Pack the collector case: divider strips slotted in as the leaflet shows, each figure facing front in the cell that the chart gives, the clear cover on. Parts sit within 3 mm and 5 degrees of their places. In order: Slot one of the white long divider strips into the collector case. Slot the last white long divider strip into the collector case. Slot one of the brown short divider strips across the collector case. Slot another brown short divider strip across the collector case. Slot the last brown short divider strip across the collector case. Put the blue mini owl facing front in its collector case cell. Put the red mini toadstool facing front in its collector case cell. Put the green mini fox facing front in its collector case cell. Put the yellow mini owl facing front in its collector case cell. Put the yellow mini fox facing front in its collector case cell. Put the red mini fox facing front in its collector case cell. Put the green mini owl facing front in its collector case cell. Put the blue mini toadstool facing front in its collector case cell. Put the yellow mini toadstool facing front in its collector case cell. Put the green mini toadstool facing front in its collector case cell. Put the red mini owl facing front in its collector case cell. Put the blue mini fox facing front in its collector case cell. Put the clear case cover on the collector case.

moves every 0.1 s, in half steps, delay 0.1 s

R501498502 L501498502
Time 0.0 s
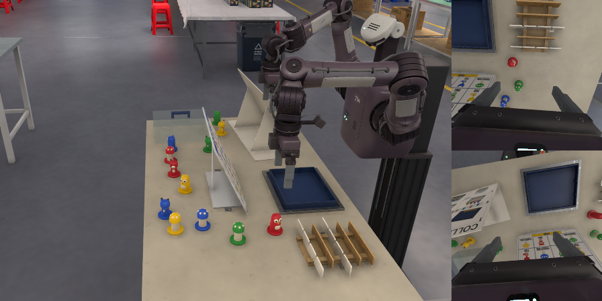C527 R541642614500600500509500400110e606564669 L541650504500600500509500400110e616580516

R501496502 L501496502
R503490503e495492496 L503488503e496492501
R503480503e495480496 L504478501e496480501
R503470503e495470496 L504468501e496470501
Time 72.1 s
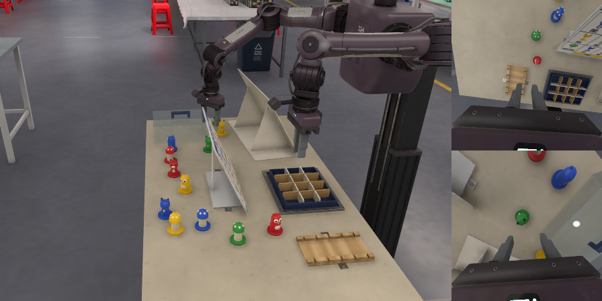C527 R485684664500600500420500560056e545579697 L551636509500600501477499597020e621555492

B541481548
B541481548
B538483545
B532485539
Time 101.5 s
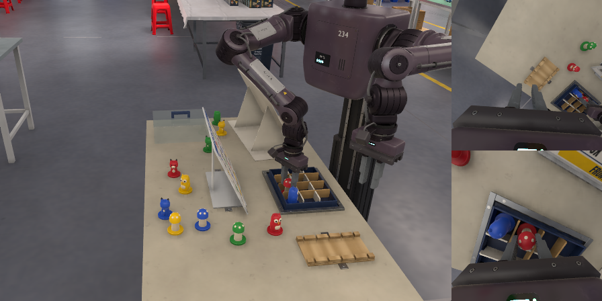C527 R559701574500600501438500579035e507586601 L587636473500600501434499575020e657555492

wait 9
R500500503500500500512
hold
hold
hold
hold
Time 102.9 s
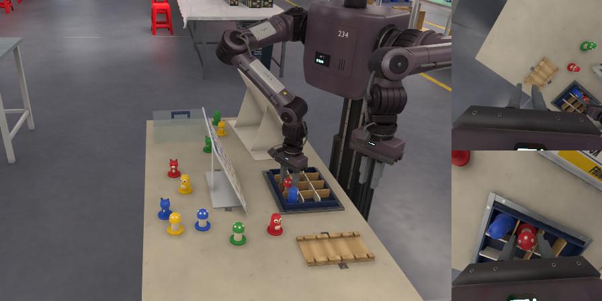C527 R559701574500600501438500579047e507586601 L587636473500600501434499575020e657555492

R501498502
hold
R501496502
R503494503
R503480503
R500462503500500500509
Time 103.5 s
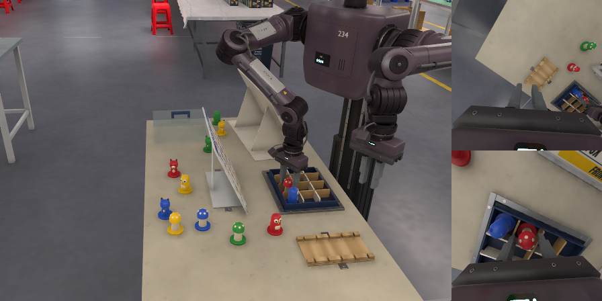C527 R559701574500600501438500579047e507586601 L587636473500600501434499575020e657555492

R496438501
R490418498
R478404495
R465398490e482422534
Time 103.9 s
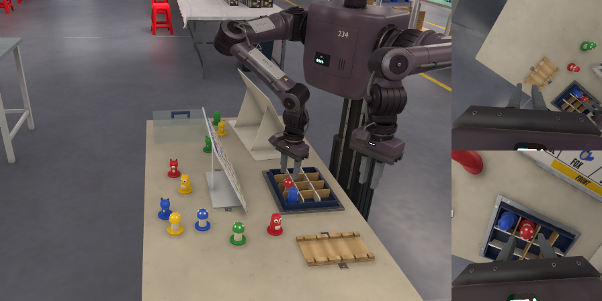C527 R558688573500600500438500579047e504577603 L587636473500600501434499575020e657555492

R446402483
R428412477
R412424470
R399436467
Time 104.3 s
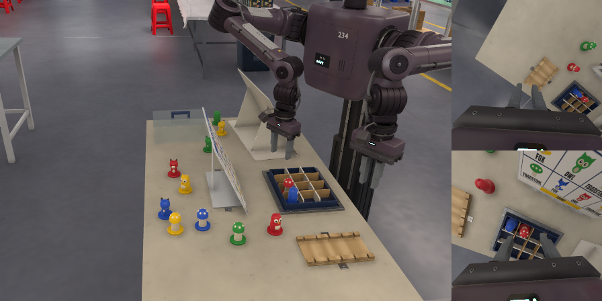C527 R546666569500600500438500579056e499561613 L587636473500600501434499575020e657556492

R394446464
R391452461e498470523
R390454462e503472510
R391454464498500501500e505478503
